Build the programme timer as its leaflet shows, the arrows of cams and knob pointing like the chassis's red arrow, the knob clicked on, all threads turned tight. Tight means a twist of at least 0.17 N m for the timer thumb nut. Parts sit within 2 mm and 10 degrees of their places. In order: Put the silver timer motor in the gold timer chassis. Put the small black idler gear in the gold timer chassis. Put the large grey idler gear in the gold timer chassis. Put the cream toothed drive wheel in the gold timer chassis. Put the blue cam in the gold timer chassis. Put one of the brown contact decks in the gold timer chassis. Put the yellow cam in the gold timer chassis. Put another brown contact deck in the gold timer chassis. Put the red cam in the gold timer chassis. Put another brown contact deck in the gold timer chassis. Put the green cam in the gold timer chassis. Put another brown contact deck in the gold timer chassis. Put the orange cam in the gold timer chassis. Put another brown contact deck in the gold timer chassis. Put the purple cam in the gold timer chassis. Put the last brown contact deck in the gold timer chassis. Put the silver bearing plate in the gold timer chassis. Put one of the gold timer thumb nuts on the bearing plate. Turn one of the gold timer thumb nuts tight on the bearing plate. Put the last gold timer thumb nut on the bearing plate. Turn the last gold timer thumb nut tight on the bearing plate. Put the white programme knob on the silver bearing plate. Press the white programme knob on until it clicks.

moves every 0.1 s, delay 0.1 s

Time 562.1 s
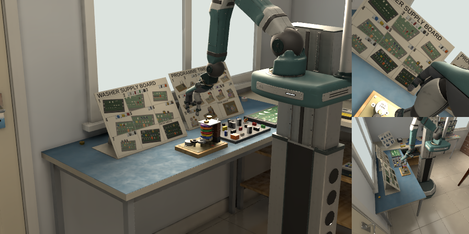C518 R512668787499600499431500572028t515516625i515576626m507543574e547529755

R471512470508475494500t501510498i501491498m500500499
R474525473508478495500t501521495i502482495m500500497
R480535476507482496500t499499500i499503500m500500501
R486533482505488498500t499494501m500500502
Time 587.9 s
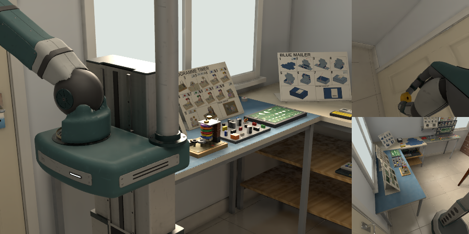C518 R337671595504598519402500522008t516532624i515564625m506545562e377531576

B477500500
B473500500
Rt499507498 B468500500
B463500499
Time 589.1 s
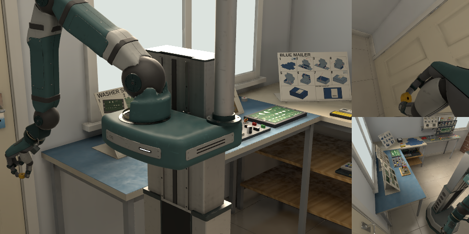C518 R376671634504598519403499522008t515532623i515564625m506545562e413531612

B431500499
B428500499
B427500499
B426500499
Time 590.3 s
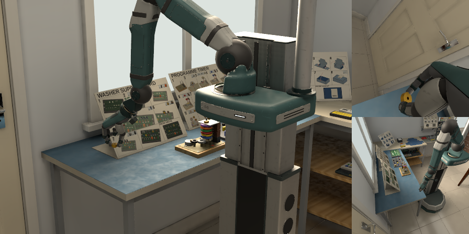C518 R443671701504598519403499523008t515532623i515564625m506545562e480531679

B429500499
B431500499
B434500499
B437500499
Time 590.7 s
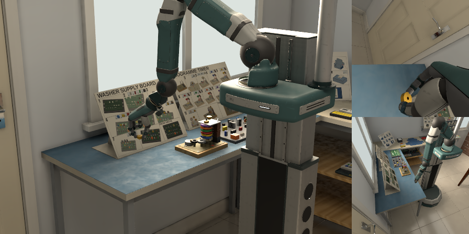C518 R464670723504598518403499523008t515532623i515564625m506545562e501531701

B441500499
B444500500
B447500500
B450500499
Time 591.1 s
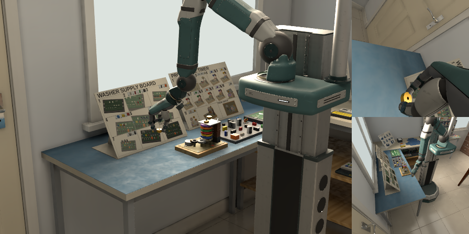C518 R482670740504598519403499523008t515532623i515564625m506545562e520531719

B455500499
B459500499
B464500500
B469500500
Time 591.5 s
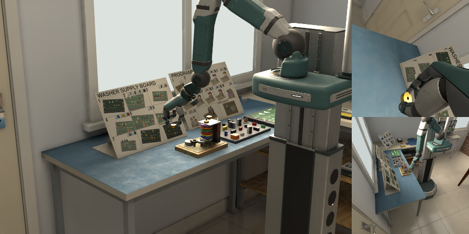C518 R496670754504598518403499524008t515532623i515564625m506545562e534531733

B474500500
B478500500
B484500500
B489500500
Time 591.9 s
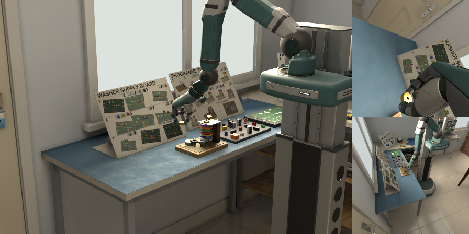C518 R503670762504598518403499524008t515532623i515564625m506545562e542531741

B494500500
hold
hold
hold
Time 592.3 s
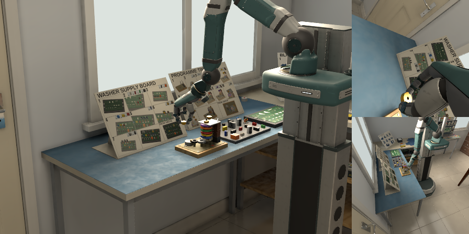C518 R505670763504598518403499524008t515532623i515564625m506545562e544531743

R508500510500503500500
R517500522500507500500
R527500535500511500500
R536500544500514500500
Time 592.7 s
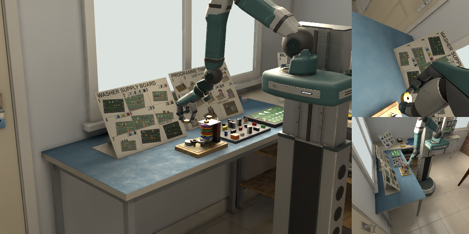C518 R509671769505598518405499530008t515532623i515564625m506545562e546531746

R544500547500516500500
R549500546500517500500
R550500542500517500500
R549500538501515500500
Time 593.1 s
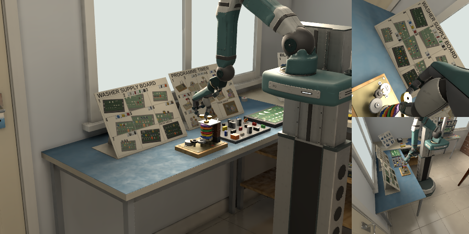C518 R527671787509598516414499552008t515532623i515564625m506545562e555531758

R540500529501512499500
R529500519500508499500
R516500510500504499500
Rt500506499i502492498
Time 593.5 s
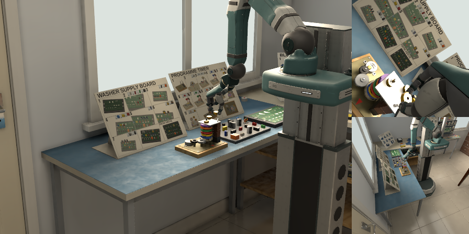C518 R542671797512598515423500564008t515532623i515564625m506545562e565531767

hold
hold
hold
hold
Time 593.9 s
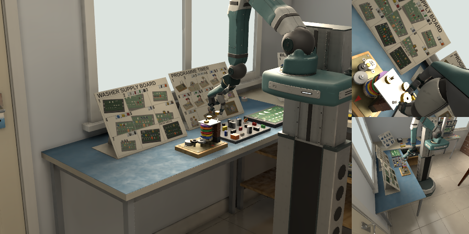C518 R543671798512598515424500564009t515531624i516564625m506545562e566531767

R501505500500501500500
R501510501
R500511501500501501500
R500508500
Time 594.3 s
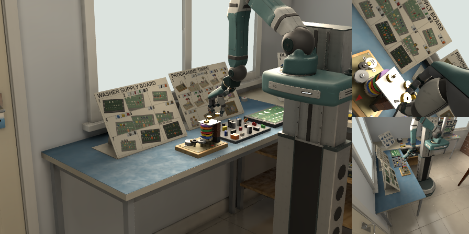C518 R543673798512598515424500565009t515531624i516564625m506545562e565533769

R500504500
hold
hold
Rt501508498i500493498
hold
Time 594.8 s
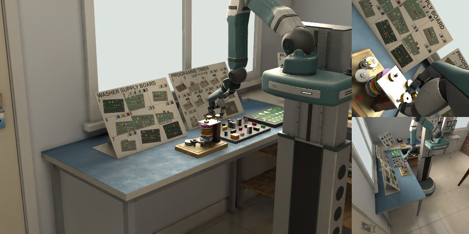C518 R543675798512598514424499566009t515531624i516564625m506545562e564535770

R500502499
R500504499500499500500
R500504500
R500504500
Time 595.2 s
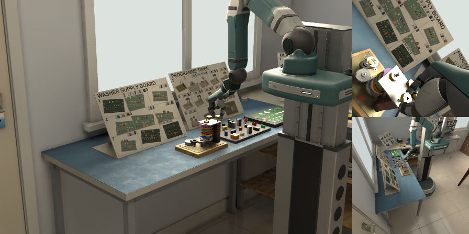C518 R543676798512598515424499565009t515531624i515564625m506545562e564536770

R500502500500500500500
hold
hold
R500502501
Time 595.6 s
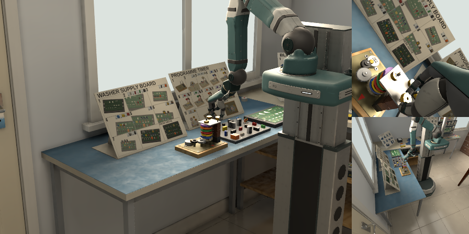C518 R543677798512598515424499565009t515531624i515564625m506545562e564537771

R499504501
R499504501
R499504500
R500503500
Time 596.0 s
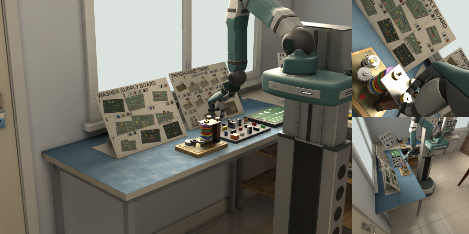C518 R543678798512598515424500565009t515530624i515563624m506545562e563538771

hold
hold
R500500500
hold
hold
hold
R500500500
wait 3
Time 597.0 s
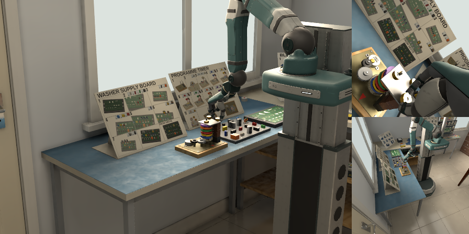C518 R543678798512598515424499565009t515530624i515564625m506545562e563538771

Ri501494499
Rt500504499i500497499
Rt500499500i500500499
Rt500497500i500502500
Rt500495500i500504500
Rt500492500i500507501m500499503
Rm500498507
Rm500498507
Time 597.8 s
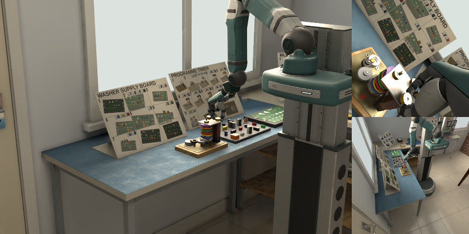C518 R543679798512598515424499565016t515525624i515568625m506545563e563538771

Ri500502500m500499507
R500500501499503501500m500500505
R501501501496507503500
R502502501494512506500
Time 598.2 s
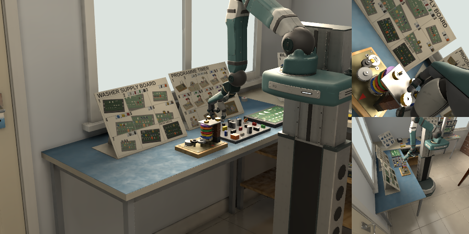C518 R543679798511598514425499566021t515521624i515572625m506543572e563538771

R503501501493515508500m500500501
R503500501493515507500
R503500501495512506500
R502500501497507504500
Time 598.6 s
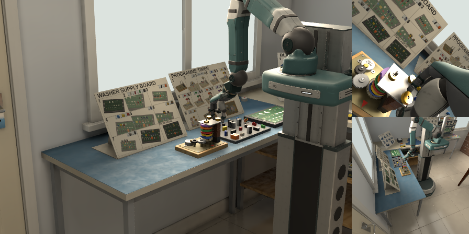C518 R543679798504600503439500579022t515521624i515572625m506543574e565538772

hold
hold
R500499499
R502499496
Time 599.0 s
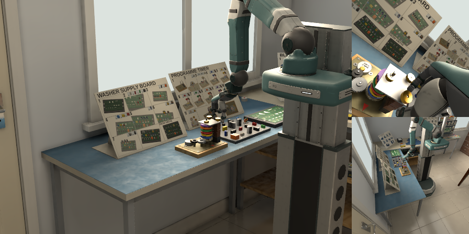C518 R544679798500600500445500583022t515521624i515572625m506543574e565538773

R504498494
R508498496500501500500
R510499500500503500500
R511500499
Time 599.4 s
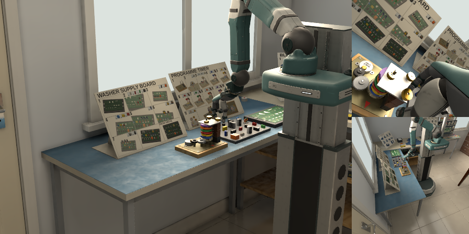C518 R546678797500600500445500584023t515521624i515575625m506543574e566538773

R511500497500502500500i500497500
R509500493i500496500
R505500491i500496500
R501501490500498500500
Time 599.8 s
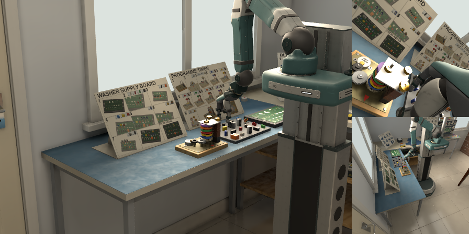C518 R550678796500600500448500585023t515521624i515574625m506543574e567538774

R497501489500497500500i501495500
R493500489500497500500
R488501489500496500500i502493499
R482501491500495499500
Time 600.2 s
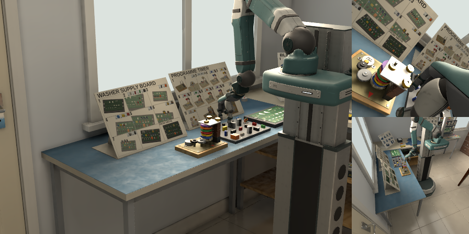C518 R551678793500600500446499584023t515521624i514574626m506543574e567538773

R479501495500495499500i502500500
R484501502i501506501
R490501507i500508502
R493500510i499509502
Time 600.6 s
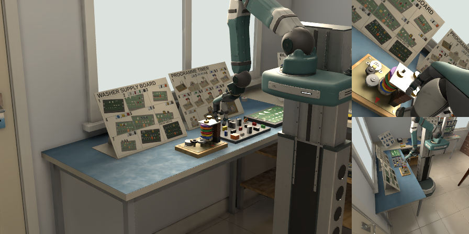C518 R545679790500600500442500581018t515521624i517564624m506543574e563538771

R497500511500501500500i499509501
R502500512500502500500i498509501
R507500512500503500500
R511500509500504500500i498503500
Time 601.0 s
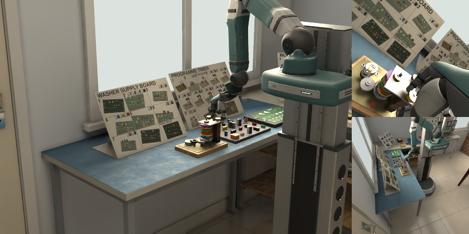C518 R543679794500600500443500582022t515521624i517573626m506543574e564538772

R512500505500504500500
R511500500i500497499
R510500497500502500500
R508500494i500496500
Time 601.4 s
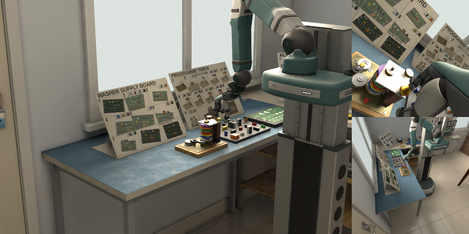C518 R548679797500600500447500585024t515521624i515576626m506543574e567538774

R506500492500500500500
R501500490500498500500i501496500
R497500489500497500500i501496500
R492500489500497500500i502495499
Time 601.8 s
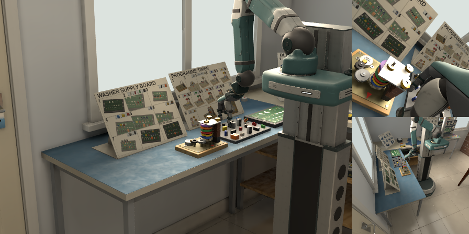C518 R550679794500600500447500585024t515521624i514575626m506543574e567538774

R487500489500496500500i502493499
R482501491500495500500i503493499
R478501495500494499500
R483501502i501505502
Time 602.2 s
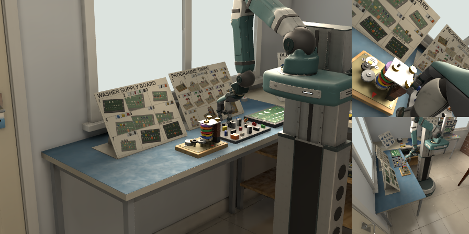C518 R548678791500600500444500583018t515521624i515564624m506543574e565538772

R489500507i500507502
R493500509500500501500i499509502
R497500511500501500500i498510501
R502500513500502500500i498510501
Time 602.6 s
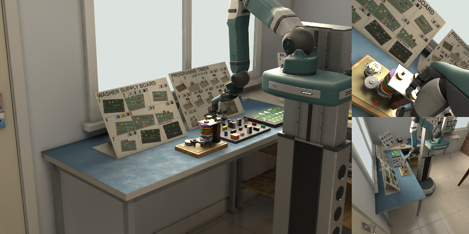C518 R543679792500600500442500581019t515521624i517566625m506543574e563538771

R507500512500503500500i498509501
R511500509500504500500i498504500
R512500505500504500500
R511500500i500497499
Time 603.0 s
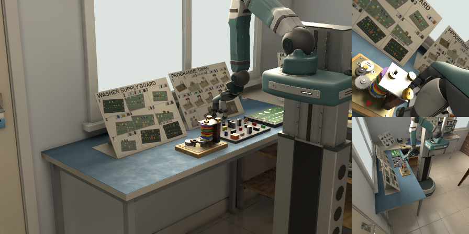C518 R546679797500600500446500584024t515521624i515577626m506543574e566538773

R510500497501502500500i500496500
R508500495i500496500
R505500492500500500500i500496500
R501500489500499500500i501496499
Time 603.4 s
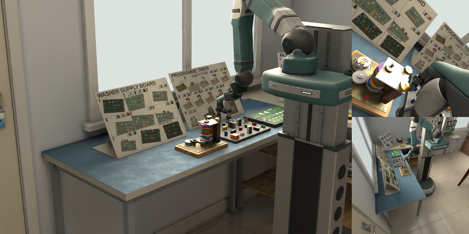C518 R550679796500600500448500585023t515521624i515575626m506543574e567538774

R497500489500498500500
R492500489500496500500i502495499
R487500489500495499500i502493500
R482501491500495500500
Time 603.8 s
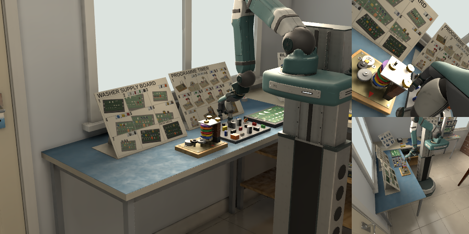C518 R551679792500600500446500584022t515521624i514572625m506543574e566538773

R479501495500495500500i502500501
R484501503i501506501
R489500508i500507501
R493500510500500500500i499509501
